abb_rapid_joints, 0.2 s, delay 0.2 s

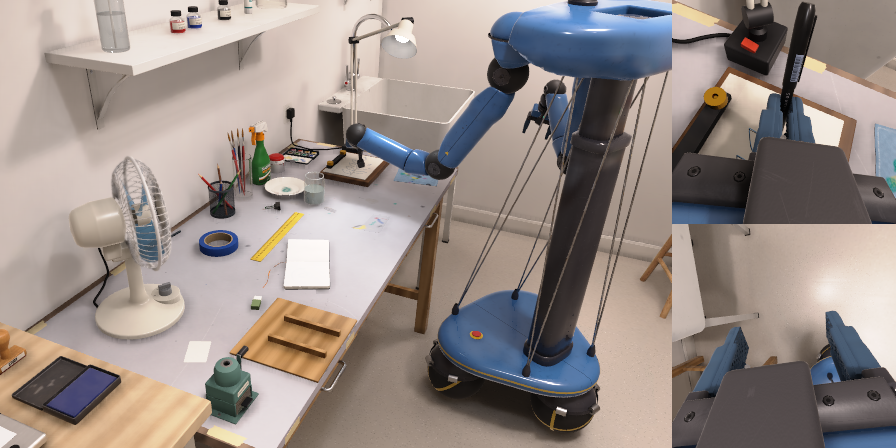R joints 34 -9 139 0 -105 22, 364 -410 861, 36 -24 -90, -80 -57 -16, 80. L joints 19 22 80 52 -76 -66, 673 244 837, 59 -60 -53, -71 -70 0, 9. Torso joints 584. Base. Camera -940 1589 1660, 70 -53 -48, -60 -80 2
T_ROB_R: MoveAbsJ [34.4,-8.6,139.2,0.1,-104.8,22.1], vmax, fine, tool0;
T_ROB_R: g_MoveTo 79.8;
T_ROB_L: MoveAbsJ [19.4,22.0,80.2,52.1,-76.3,-65.6], vmax, fine, tool0;
T_ROB_L: g_MoveTo 9.2;
Set_torso [583.9];
Set_base [0.0,0.0,0.0];

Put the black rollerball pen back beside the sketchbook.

T_ROB_R: MoveAbsJ [34.4,-8.6,139.2,0.0,-104.8,22.1], vmax, fine, tool0;
T_ROB_L: MoveAbsJ [19.4,22.1,81.2,52.0,-76.9,-64.7], vmax, fine, tool0;
T_ROB_L: g_MoveTo 0.2;
